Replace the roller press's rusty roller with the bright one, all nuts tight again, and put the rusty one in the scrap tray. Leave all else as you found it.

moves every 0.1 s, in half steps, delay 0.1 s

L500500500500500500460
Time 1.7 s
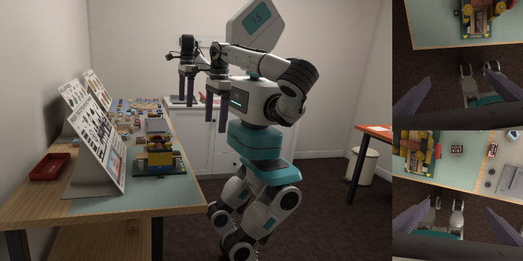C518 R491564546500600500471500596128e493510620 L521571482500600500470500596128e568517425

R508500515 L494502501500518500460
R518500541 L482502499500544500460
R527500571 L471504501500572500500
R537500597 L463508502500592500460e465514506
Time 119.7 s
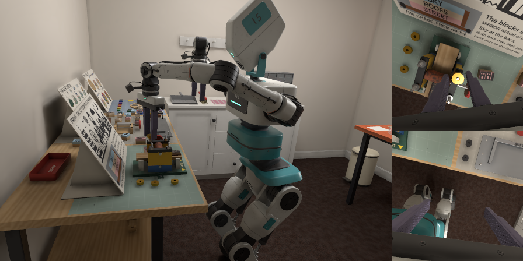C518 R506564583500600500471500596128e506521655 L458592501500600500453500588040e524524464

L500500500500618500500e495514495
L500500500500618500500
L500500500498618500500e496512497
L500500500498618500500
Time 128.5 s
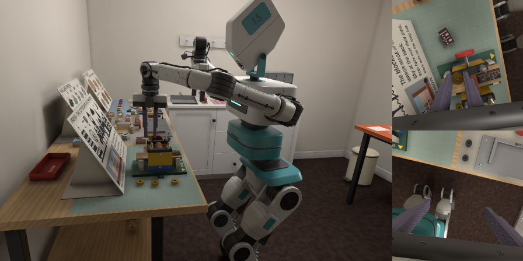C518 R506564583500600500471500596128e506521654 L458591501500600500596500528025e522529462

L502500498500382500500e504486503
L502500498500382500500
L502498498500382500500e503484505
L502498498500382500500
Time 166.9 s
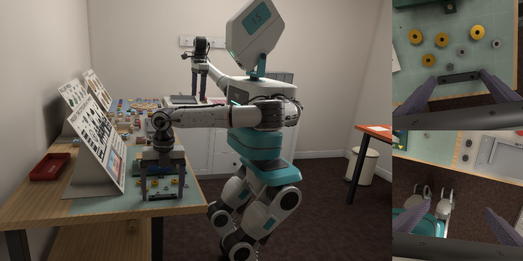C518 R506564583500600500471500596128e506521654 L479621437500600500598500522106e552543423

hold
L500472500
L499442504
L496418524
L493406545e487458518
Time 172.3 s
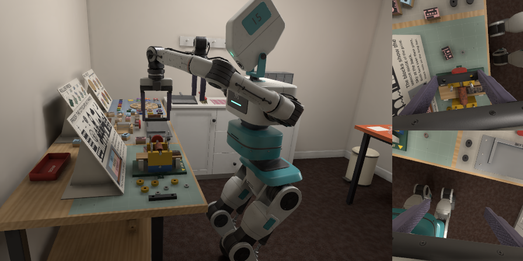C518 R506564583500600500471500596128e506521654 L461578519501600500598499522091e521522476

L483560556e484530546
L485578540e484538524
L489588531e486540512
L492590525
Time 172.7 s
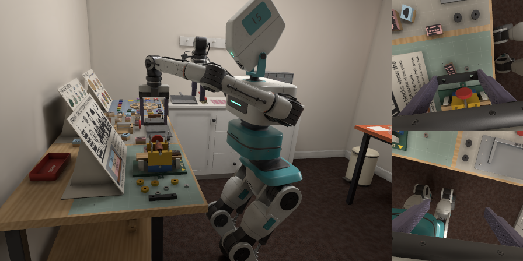C518 R506564583500600500471500596128e506521654 L457592533500600500598500522091e516531489

L494586523
L495570519
L496550513
L497526508
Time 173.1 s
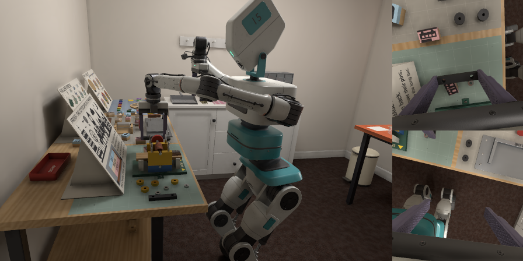C518 R506564583500600500471500596128e506521655 L455609538500600500598500522091e514539492

hold
hold
L500500498
L500504498
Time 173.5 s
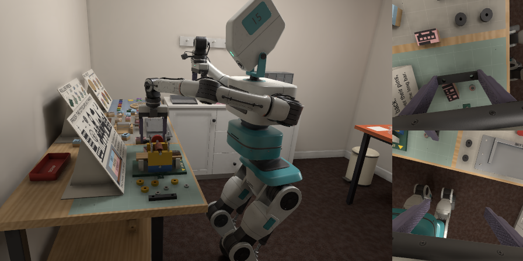C518 R506564583500600500471500596128e506521655 L455611539500600500598500522091e514540492

L500524498
L500544498
L498548500e498518500
L500538500500500500515
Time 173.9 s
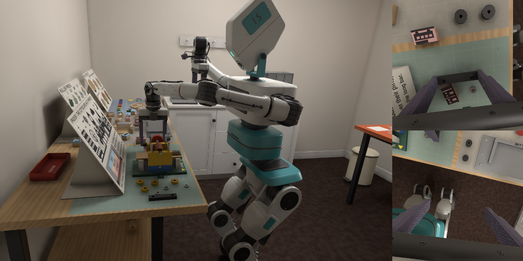C518 R506564583500600500471500596128e506521655 L455618538500600500598500522091e513544491

L500520500
hold
hold
hold
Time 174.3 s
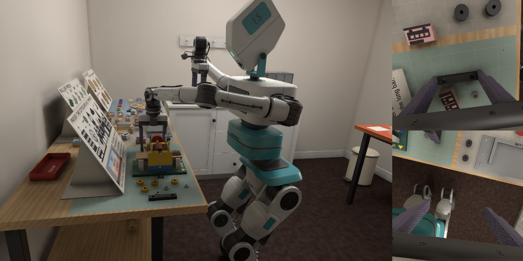C518 R506564583500600500471500596128e506521655 L455621538500600500598500522104e513545492

hold
hold
hold
L500472500
L500440500500500500460
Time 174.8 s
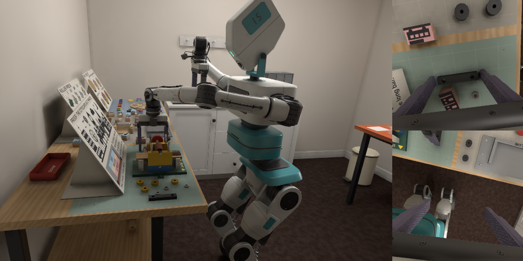C518 R506564583500600500471500596128e506521655 L455621538500600500598500522106e513545491

L501412494500500500460
L505398485500500500460e511446492
L508392475e514440486
L512396465500500500460e516446476
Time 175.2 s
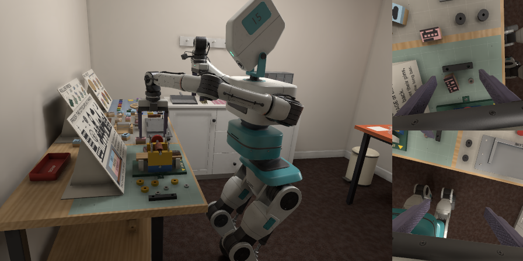C518 R506564583500600500471500596128e506521655 L456598535500600500598500522078e516533489

L518422438500500498468e519454446
L524452413
L529476395
L532490392500500500500
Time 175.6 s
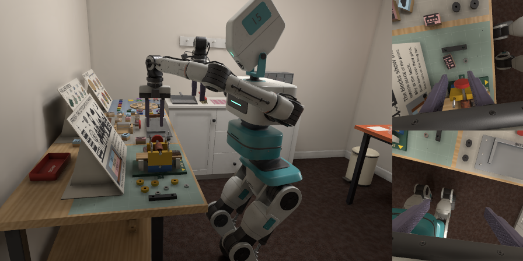C518 R506564583500600500471500596128e506521655 L461586518500600500598500522046e521525472

L532498392e538488403
L529498395e540490415
L524498415e533498436
L518500440e523502457
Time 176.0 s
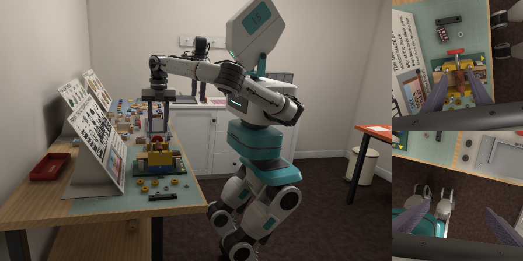C518 R506564583500600500471500596128e506521655 L467585496499600500598501522046e529523453

L509502469
hold
L500500500
hold
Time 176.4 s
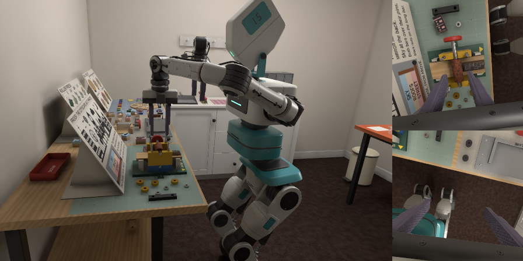C518 R506564583500600500471500596128e506521655 L468585492500600500598500522046e531523450

L500504500
L500524500
L500546500
L498558500
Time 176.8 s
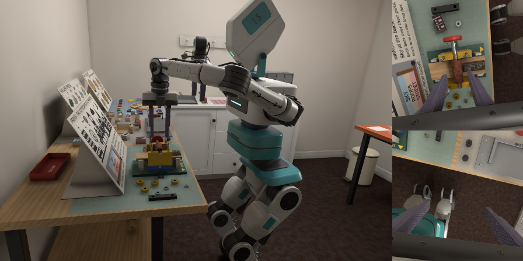C518 R506564583500600500471500596128e506521655 L468589492500600500598500522046e531524450

L498560500e495520493
L500550500
L500534500
L500518500
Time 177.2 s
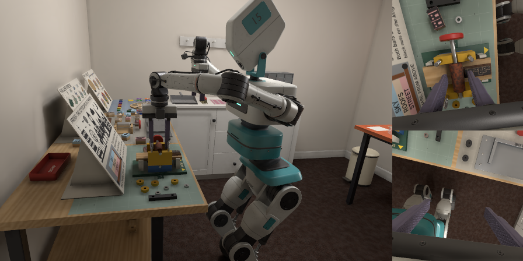C518 R506564583500600500471500596128e506520655 L468600492500600500598500522046e529529448

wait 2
L500498500500500500460
L500500500500500500460
L500500500500500500460
hold
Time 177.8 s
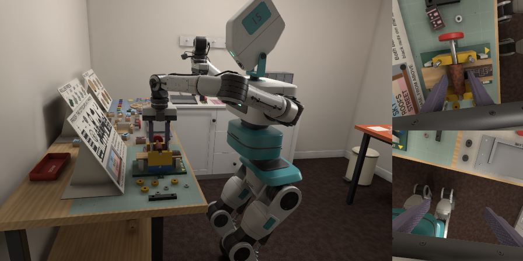C518 R506564583500600500471500596128e506521655 L468602492500600500598500522046e529530448

hold
L500500500500500500471
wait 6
L500482500
L500462500
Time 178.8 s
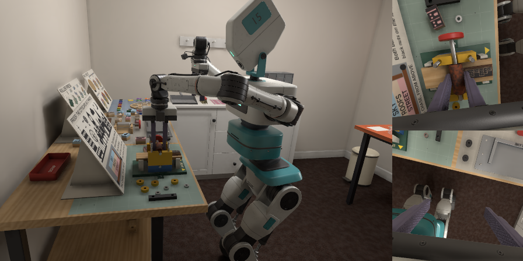C518 R506564583500600500471500596128e506521655 L468602492500600500598500522029e529530448

L499442504
L500432502
L500426500e508466513
L500426500
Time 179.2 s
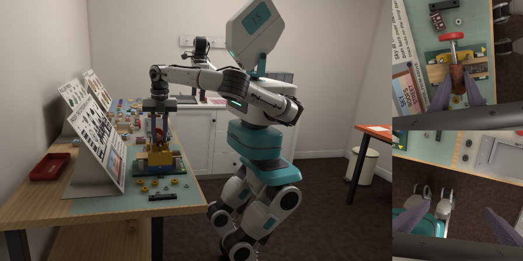C518 R506564583500600500471500596128e506521655 L468589492500600500598500522029e530524450

L500450502
L500478502
L500492500
hold
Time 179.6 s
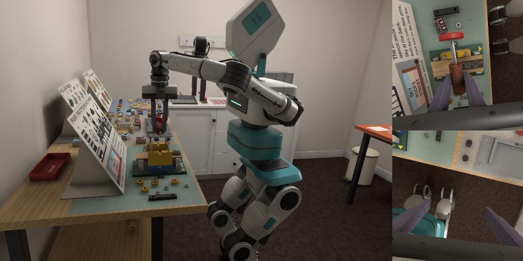C518 R506564583500600500471500596128e506521655 L468581492500600500598500522029e531522451

hold
hold
R500496500 L500496500
R500486500e500486500 L500484500e500484500
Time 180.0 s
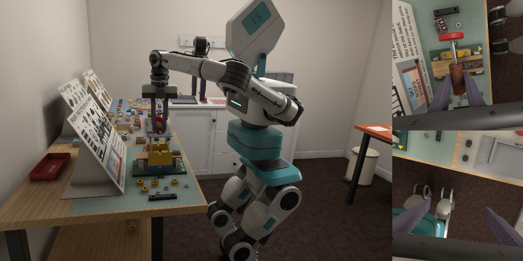C518 R506564583500600500471500596128e506520654 L468581492500600500598500522029e531522451

R502472500e500468500 L500468500e500468500
R502460500e500458500 L500454502e500456500
R500450500e500454498 L502448500e502454500
R500448500e501454496 L500446500e502454502
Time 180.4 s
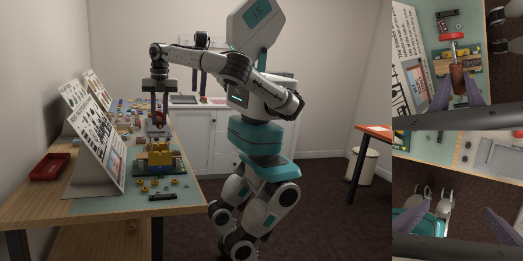C518 R506557583500600500471500596128e506515654 L468573492500600500598500522029e531516452

R502454500e500458498 L500452500e500458500
R502460500e500460500 L500456500e500460500
R500464500e500462500 L500460500e500462498
R500462500e500462500 L500458500e500460498
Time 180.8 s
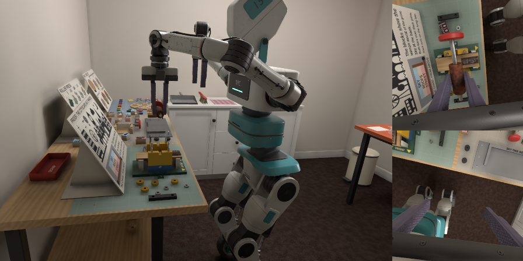C518 R506546583500600500471500596128e506503654 L468562492500600500598500522029e531504452

R500460500e500460500 L500456500e500458500
R500460500e500460500 L500456500e500458500
R502464500e500462500 L502462502e500462498
R502474500e500466502 L502472502e501466496
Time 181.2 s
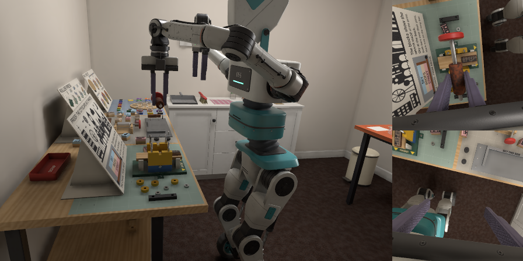C518 R506538583500600500471500596128e506496654 L468554492500600500598500522029e531497452

R500488500e500480502 L500486500e501480496
hold
hold
hold
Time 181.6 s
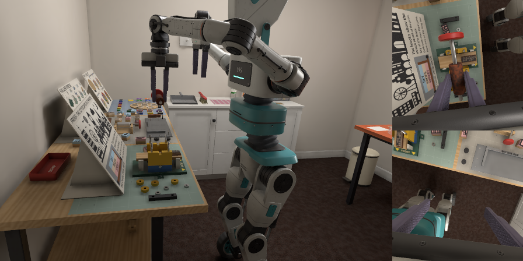C518 R506536583500600500471500596128e506492654 L468552492500600500598500522029e531493451

hold
hold
B500500496
B500500489
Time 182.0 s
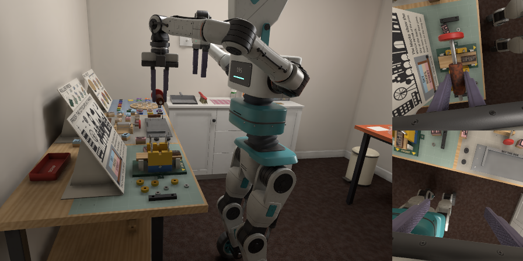C518 R506536583500600500471500596128e507492655 L468552492500600500598500521029e531493452

B500500481
B500500472
R502500502 L500496502 B500500464
B500500457
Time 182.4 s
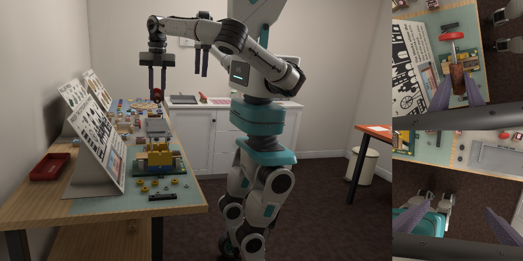C518 R509536590500600500479500598128e515492661 L463552502500600500599500513029e523493456

B500500450
R502498502 L502496502 B500500443
B500500438
B500500433
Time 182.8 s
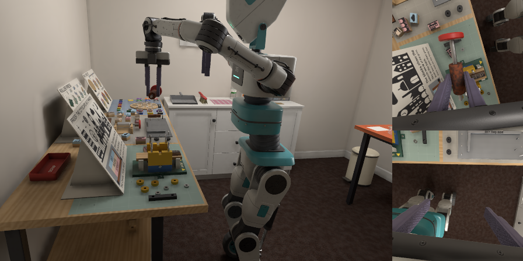C518 R517536602500600500496500600128e535492671 L457552523500600500600500496029e508493468

L500496502502502500500 B500500428
B500500424
B500500422
B500500420
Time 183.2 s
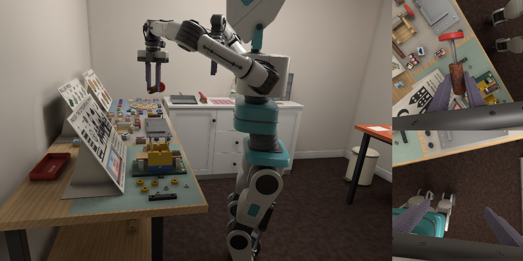C518 R528536614500600500516500599128e556492678 L454552549500600500597500476029e495493483

B500500419
B500500419
B500500420
B500500421
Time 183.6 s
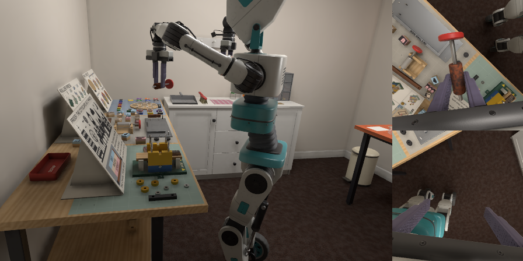C518 R548536628500600500543500590128e597492680 L459552585500600500586500450029e478493513

B500500423
B500500427
B500500431
R500500500 B500500436
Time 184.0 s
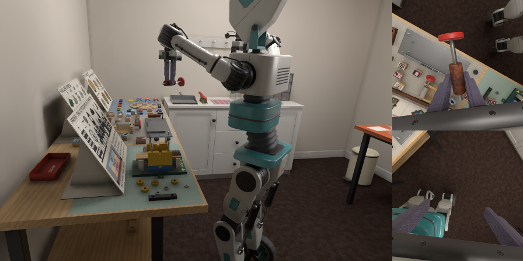C518 R566536634500600500562500578128e626492674 L470552613500600500573500431029e472493538

B500500442
B500500448
B500500454
B500500462
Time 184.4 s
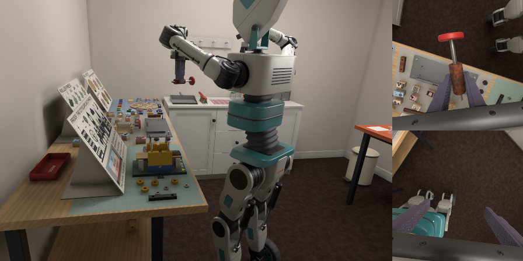C518 R579536635500600500573500568128e641492667 L480552629500600500562500421029e472493553

L500496498 B500500470
B500500477
R498500498 L498498498 B500500485
R498500500 L498498498
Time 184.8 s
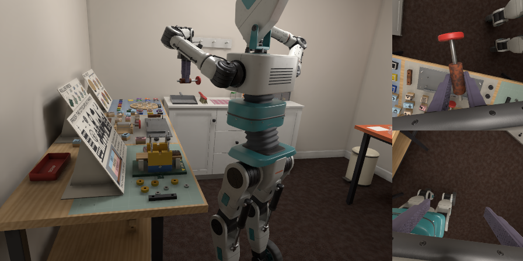C518 R586536636500600500579500562128e652492661 L488552638500600500555500416029e472493564

B498500497
B494500494
B489500488
L504494499500498500500 B484500482
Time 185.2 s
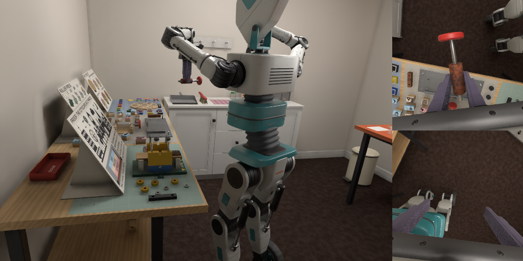C518 R589536634500600500580500560128e657492657 L490552638500600500553500415029e474493565

B479500476
L502496500 B474501471
B470501467
L502496498 B466501462
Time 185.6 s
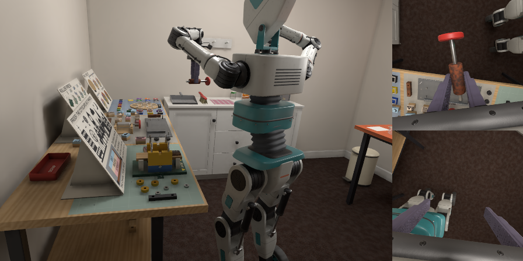C518 R601536626500600500584500554128e668492647 L503552637500600499547499412029e480493566

B462502457
R502500498 B457502453
B453502449
R503498496 L502496498 B450502444
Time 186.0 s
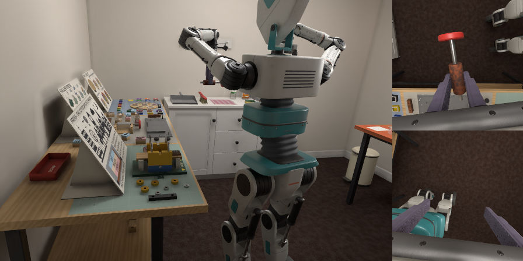C518 R621536608500600500591500542128e689492621 L525552633500600499535499406029e492493565

L502496500502502498500 B447503440
B444504437
L500496498 B441504434
B438504430
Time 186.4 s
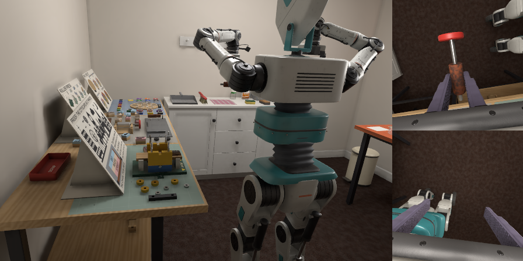C518 R644536580500600500597500524128e713492581 L555552622500600500516500401029e509493562

B435504427
B433505425
B431505423
B430505421
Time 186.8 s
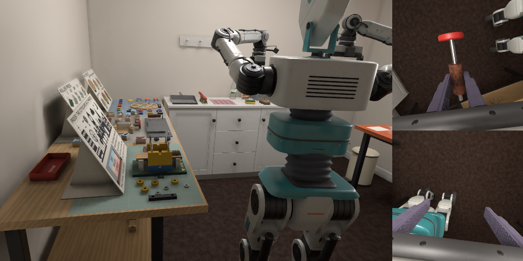C518 R664536541500600500600500502128e731492528 L587552602500600500493500400029e528493554

B429505420
B428505419
B427506418
B426506418
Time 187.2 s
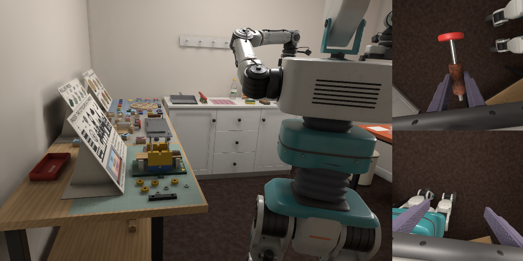C518 R677536488500600500597500474128e737492449 L619552568500600500466500406029e551493536

B426506418
B427505418
B428505418
B429505419
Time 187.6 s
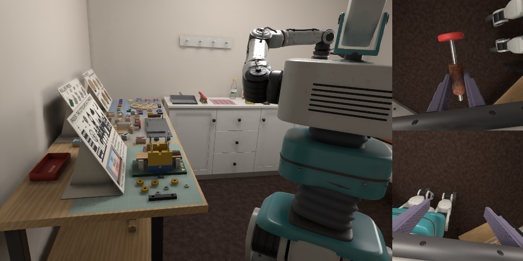C518 R675536444500600500588500453128e728492401 L637552535500600500446500416029e562493522

B429506421
B431505423
L498496500500500498500 B433505425
B435504427
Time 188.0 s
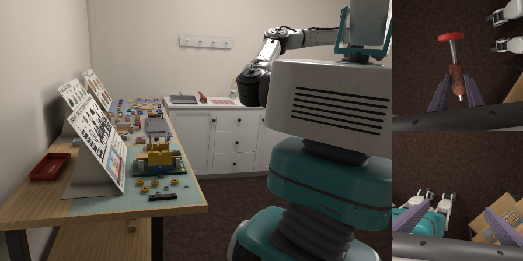C518 R661536394500600500573500431128e695492331 L648552492500600500425500433029e574493496

B437504430
B440504433
B443504436
B446503439
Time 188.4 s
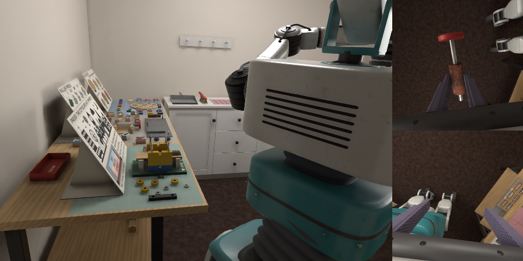C518 R640536358500600500557500418128e661492290 L649552457500600500413500451029e577493477

L500498502 B449502443
B453502447
B457502452
L500498502 B461502456
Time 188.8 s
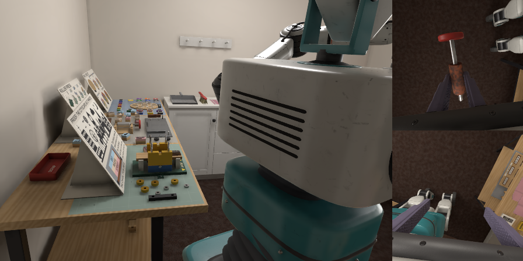C518 R622536336500600500544500410128e637492269 L645552432500600500407500464029e576493464

B465501461
B469501465
B474501470
L500498502 B478500476
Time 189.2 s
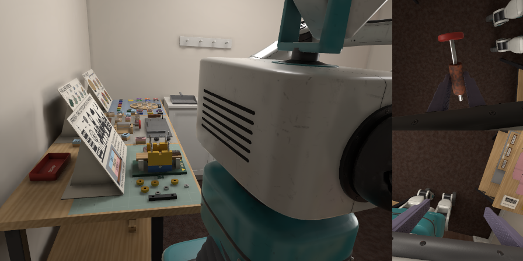C518 R605536321500600500533500406128e610492251 L639552414500600500403501475029e575493453

R502500502 B483500481
B488500486
R502500502 B493500491
L500498502500498502500
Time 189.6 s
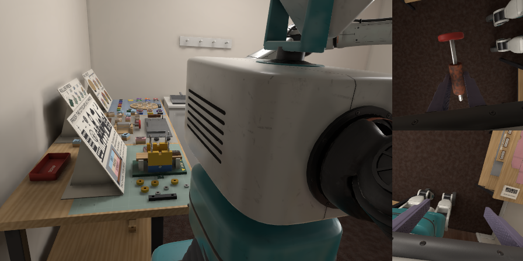C518 R597535315500600500528500404128e595492243 L636552406501600500402501481029e573493447

B499500504
L500498500498500500500 B500500512
B500500520
B500500528
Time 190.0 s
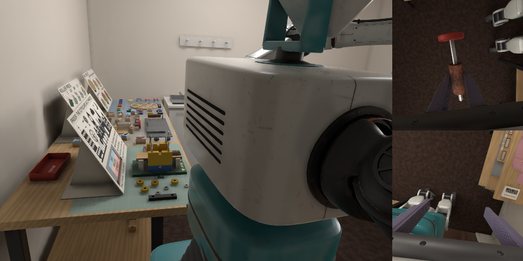C518 R598536317500600500530500405128e597492245 L634552408500600500403500478029e572493448

L500496502 B500500535
B500500543
R500500502 B500500550
B500500556
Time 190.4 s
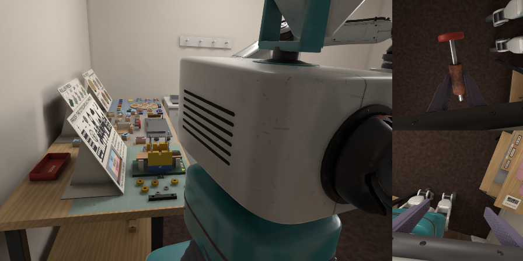C518 R601536326500600500541500409128e608492253 L626552422500600500406500466029e561493453

B500500561
B500500566
L498496500 B500500571
B500500575
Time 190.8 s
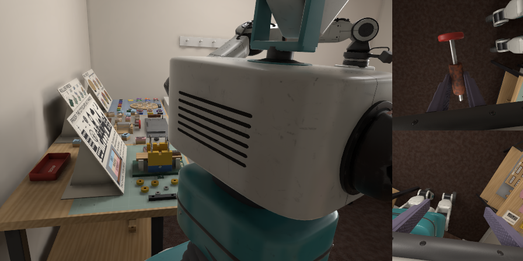C518 R604536343500600500558500418128e624492272 L610552441500600500414500449029e541493459

B500500578
L498498500 B500500580
B500500581
B500500581
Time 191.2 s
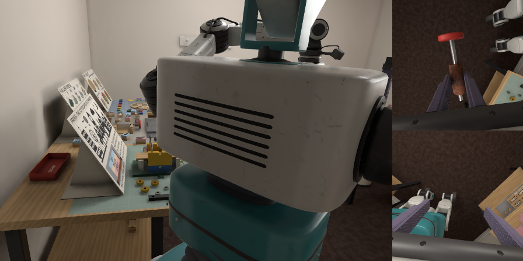C518 R602536366500600500578500437128e642492306 L581552462500600500431500427029e506493461

L500496500 B500500581
B500500580
B500500577
B500500574
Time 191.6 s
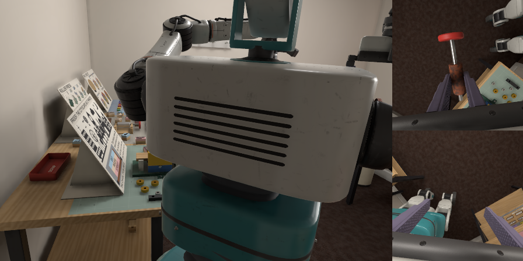C518 R596536386500600500591500458128e648492338 L552552474500600500451500413029e480493454

B500500571
B500500567
B500500562
L502496498 B500500556
